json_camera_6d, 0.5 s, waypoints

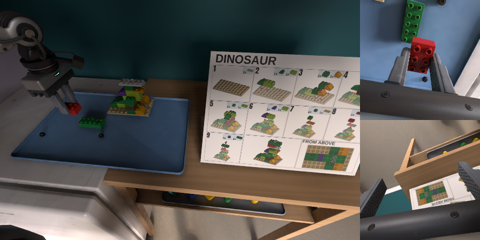R 351 96 187, 0 70 72, -97 -19 18, 110. L -334 -43 492, 0 70 72, -12 71 -69, 30. Base. Head 15 46. Camera 433, 0 -70 -72
{"right": {"position": [0.351, 0.096, 0.187], "rotation": [-0.258, 0.694, -0.672, -0.966, -0.185, 0.180], "gripper": 0.110}, "left": {"position": [-0.334, -0.043, 0.492], "rotation": [0.993, 0.083, -0.083, -0.118, 0.711, -0.694], "gripper": 0.030}, "base": [0.000, 0.000, 0.000], "head": [0.260, 0.801]}

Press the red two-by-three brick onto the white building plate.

{"right": {"position": [0.351, 0.096, 0.187], "rotation": [-0.258, 0.694, -0.672, -0.966, -0.185, 0.180], "gripper": 0.110}, "left": {"position": [-0.232, -0.135, 0.510], "rotation": [0.992, 0.094, -0.084, -0.126, 0.712, -0.691], "gripper": 0.020}, "base": [0.000, 0.000, 0.000], "head": [0.259, 0.801]}
